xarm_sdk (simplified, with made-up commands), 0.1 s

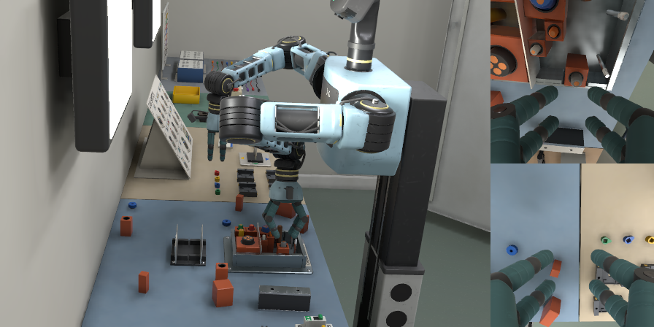R 378 -322 1051, 0 0 -100, 0 -100 0, 37, tips 19 -27 131, 19 27 131, -19 27 131, -19 -27 131. L 206 56 983, 0 26 -97, -100 -8 -2, 29, tips 18 23 131, 19 -22 131, -19 -23 131, -19 23 131. Base. Camera 436 1490 1722, -8 -93 -36, -100 6 6
right.set_servo_cartesian([378.3, -321.7, 1050.8, -179.9, 0.1, -0.2])
right.set_gripper_position(285)
right.move_thumb(18.7, -26.7, 130.6)
right.move_index(18.6, 26.9, 130.9)
right.move_middle(-18.6, 26.6, 131.2)
right.move_ring(-18.6, -26.8, 131.0)
left.set_servo_cartesian([206.3, 56.4, 983.2, -179.0, 15.0, -85.0])
left.set_gripper_position(224)
left.move_thumb(18.5, 23.2, 130.7)
left.move_index(18.6, -22.4, 131.3)
left.move_middle(-18.6, -22.6, 131.2)
left.move_ring(-18.6, 22.7, 131.0)
base.move(0.0, 0.0, 0.0)

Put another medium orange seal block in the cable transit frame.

right.set_servo_cartesian([378.7, -321.9, 1050.6, -180.0, 0.2, -0.2])
right.set_gripper_position(282)
right.move_thumb(18.7, -26.9, 130.6)
right.move_index(18.6, 27.0, 131.0)
right.move_middle(-18.6, 25.9, 130.6)
right.move_ring(-18.6, -27.0, 130.4)
left.set_servo_cartesian([211.7, 44.7, 988.5, -179.4, 15.6, -66.1])
left.set_gripper_position(166)
left.move_thumb(18.5, 19.3, 130.7)
left.move_index(18.6, -17.5, 131.2)
left.move_middle(-18.6, -17.7, 131.2)
left.move_ring(-18.6, 17.7, 131.0)
